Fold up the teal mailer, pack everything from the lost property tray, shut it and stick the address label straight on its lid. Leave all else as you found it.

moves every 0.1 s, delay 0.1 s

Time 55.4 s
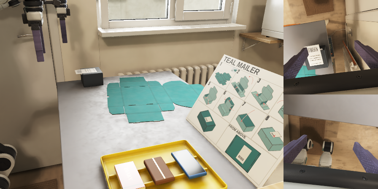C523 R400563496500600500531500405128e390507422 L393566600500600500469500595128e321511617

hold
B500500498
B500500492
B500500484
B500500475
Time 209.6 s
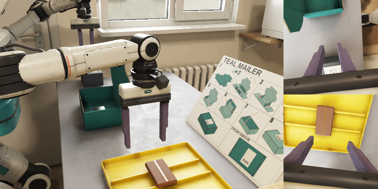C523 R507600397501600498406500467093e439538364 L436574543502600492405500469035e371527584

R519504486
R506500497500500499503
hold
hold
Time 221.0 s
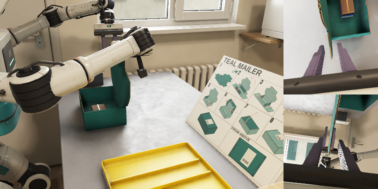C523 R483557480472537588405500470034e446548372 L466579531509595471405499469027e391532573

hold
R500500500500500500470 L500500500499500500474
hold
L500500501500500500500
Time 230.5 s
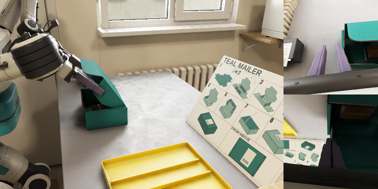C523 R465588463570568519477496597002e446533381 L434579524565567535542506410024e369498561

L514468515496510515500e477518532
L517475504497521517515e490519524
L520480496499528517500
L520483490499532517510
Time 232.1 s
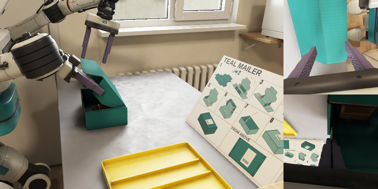C523 R465588463570568519477496597002e446533381 L451569499469595490410467470078e405522539

L494515498
L498507500
hold
hold
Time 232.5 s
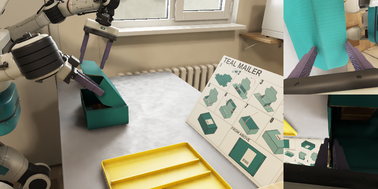C523 R465588463571567520477496597022e446533381 L449573498468594490410466472078e405523540

hold
R499498500
R491492496497499502500
R483486493494498504500e493483500
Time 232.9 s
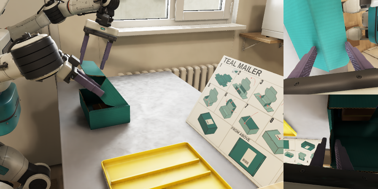C523 R464588463570568520477496597024e446533381 L449573498468594490410466472078e405523540

R479484493495499504500
R479485492496502504500
R487491488495504504500
R496497482494505503500
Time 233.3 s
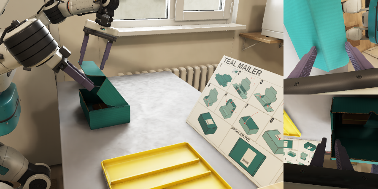C523 R456581459567573514477502597024e443526382 L449574498468594490410467471078e405523540

R504498473493506502500
R511494468492507502500 L500501499500500499500
R518483473494505506500 L496506498501500497500
R524474482497502511509 L491512497502500495503
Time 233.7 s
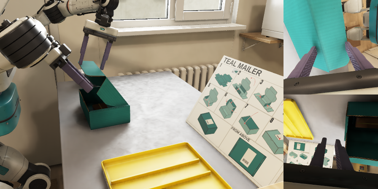C523 R459578447564577500485512598024e441525378 L449574498470595490410468471078e405523541

R532484492499500513500e495506486 L489517497502500495500
R539501501499499513519e503509497 L490519498501500496506
R542516506499498513500e509512506 L493519499501500496500
R541524509499498511510 L495518499501500497500
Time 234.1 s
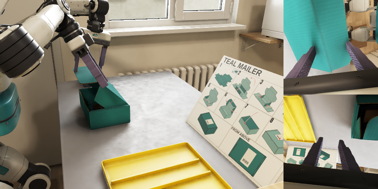C523 R474574445547588499483510598043e439528371 L444581497478597493407477471084e402522548

R540526510500498510500 L496516499501500497500
R539527512500497510512 L497514499501500498500
R533527520500497511500 L499509499
R524527529499497512510 L500504500500500500503
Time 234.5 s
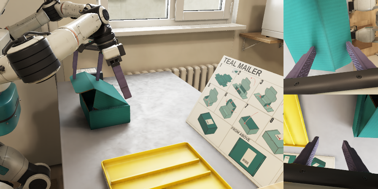C523 R491585449530595500478507597065e445534378 L443587496482598494406482470084e400522552

R511524539499497511500 L500501500500500501503
R500521546500498510510 L500500501500500501503
R494520548500498510500
R492520547500497510505
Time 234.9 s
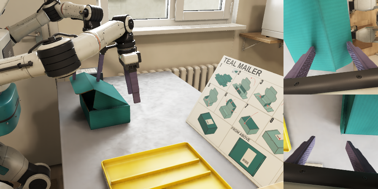C523 R494595467512599500473503596085e452538398 L443588496482598494406481471087e400522552

R489523544500498508500
R486527540500499505500
R483532535500499502500
R482533529
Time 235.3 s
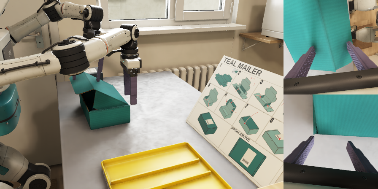C523 R489606485500600499471501596090e453543418 L443588497482598494406481471087e400522552

R489521517501500500500
R496507505
hold
R500500500
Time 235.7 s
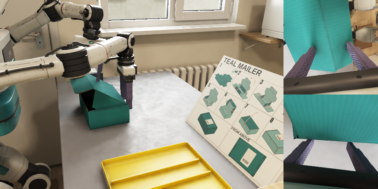C523 R485613491500600500470500596090e453548424 L443588497482598494406481470087e400522552

R499500501 L500501500500499500500
R496500506500496500500 L500501501500496501500
R492500512500492500500 L499501503500493502500
R495500509 L499501504500494501500
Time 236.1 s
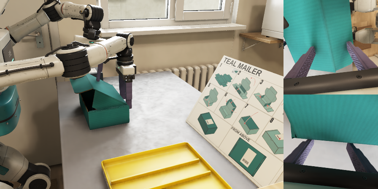C523 R484613493500600500466500594090e453548424 L443588497482598493408481467087e400522552

R499500503500498500500 L499502502500497500496
R500500500 L500503500502500495500
L501505500504500490491
L501505501505500488500
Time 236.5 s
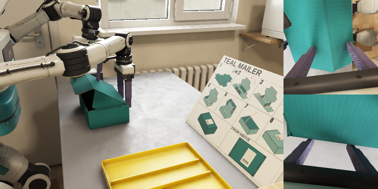C523 R483613495500600500463500593090e452548426 L443588497487599495408486463080e399522554

L502505501505500487494e489486503
L503505501505500487500e489486501
L504505501505500488494e491488500
L504505502505500488500
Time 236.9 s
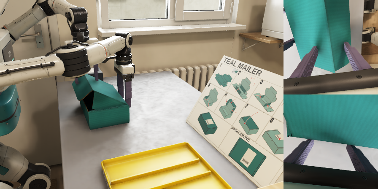C523 R483613495500600500463500593090e452548426 L444591498507600502408507463067e394516555

L505504502505500487492
L505504502506500487500
L506503502506500487490
L506503503505500487492
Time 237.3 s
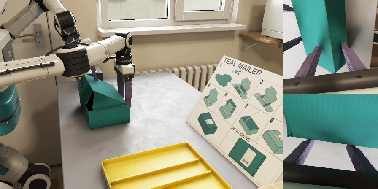C523 R483613495500600500463500593090e452548426 L445592498526596510411528464052e391511555

L506503503505500488497
L505503502505500490500
L504503501503500492500
hold
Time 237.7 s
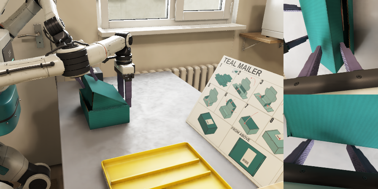C523 R483613495500600500463500593090e452548426 L447593499541590516417544467048e389507552

L502502501501499498500
L501505501503499496500
L499509500504500493504
L498510500503500493500
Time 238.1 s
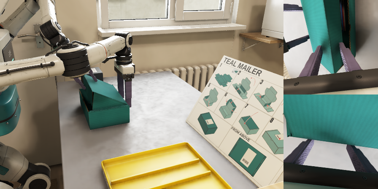C523 R483613495500600500463500593090e452548426 L447594499546587518420550468047e388506550

L497511499502500495511e502496489
L496508499499500502500
L495505498497500510506
L494504498495499513500
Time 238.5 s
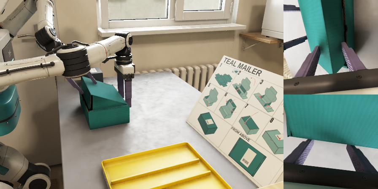C523 R483613495500600500463500593090e452548426 L445598498548586518420551468065e389505548

L493504497495499514515
L491506497495500513500
L490506496495500511500
L491510496495500511500
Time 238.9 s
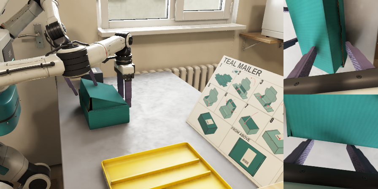C523 R483613495500600500463500593090e452548426 L442599497531594512413533465081e391509552

L494512497495500512500
L496512498496500511500
L497511499496501509500
L498511499497501507500
